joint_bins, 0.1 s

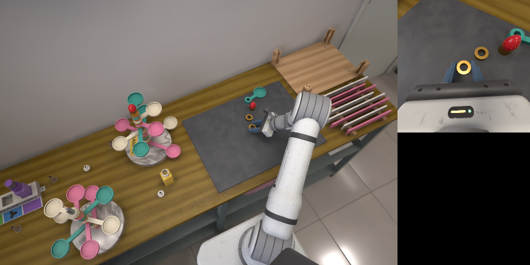R joints 45 56 102 74 47 31, 558 -270 27, 55 45 -71, 64 -77 0, 33. Torso joints 611. Base. Camera 33 199 1193, 46 -17 -87, -42 -91 -5

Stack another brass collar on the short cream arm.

128 126 129 127 128 129 63 128 128 128 128
